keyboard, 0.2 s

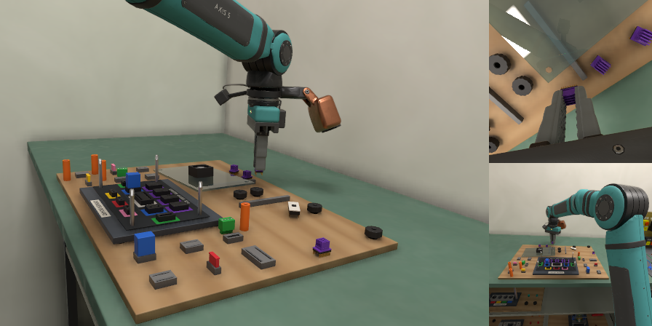R 42 194 819, 0 100 0, -13 0 99, 12. Camera 256, 1 23 97, 100 -5 0

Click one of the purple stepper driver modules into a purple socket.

> a14 r4 s21 e8 x12
